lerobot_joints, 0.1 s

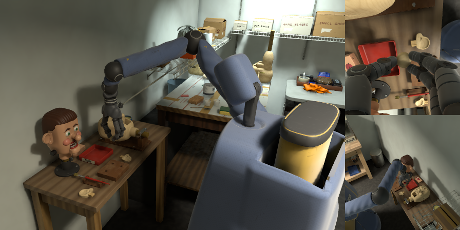R joints 126 17 -117 100 -69 30 -14, 751 -4 131, 0 1 -100, -100 -8 0, 21, tips 0 -22 177, 15 22 178, -15 21 178. Torso joints 459. Base. Camera -248 813 813, 55 -73 -41, -79 -61 3
{"j1.pos": 125.6, "j2.pos": 17.4, "j3.pos": -116.5, "j4.pos": 100.1, "j5.pos": -69.2, "j6.pos": 30.5, "j7.pos": -14.0, "grip.pos": 14, "thumb_x.pos": 0.0, "thumb_y.pos": -22.2, "thumb_z.pos": 176.6, "index_x.pos": 15.2, "index_y.pos": 21.5, "index_z.pos": 178.0, "middle_x.pos": -15.2, "middle_y.pos": 20.9, "middle_z.pos": 177.9, "t1.pos": 459.4, "forward.pos": 0.0, "left.pos": 0.0, "turn_left.pos": 0.0}

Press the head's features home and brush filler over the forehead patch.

{"j1.pos": 127.4, "j2.pos": 18.3, "j3.pos": -118.2, "j4.pos": 95.3, "j5.pos": -71.8, "j6.pos": 33.7, "j7.pos": -16.8, "grip.pos": 4, "thumb_x.pos": 0.0, "thumb_y.pos": -18.1, "thumb_z.pos": 175.2, "index_x.pos": 15.2, "index_y.pos": 17.7, "index_z.pos": 177.0, "middle_x.pos": -15.2, "middle_y.pos": 17.2, "middle_z.pos": 176.9, "t1.pos": 459.3, "forward.pos": 0.0, "left.pos": 0.1, "turn_left.pos": 0.0}
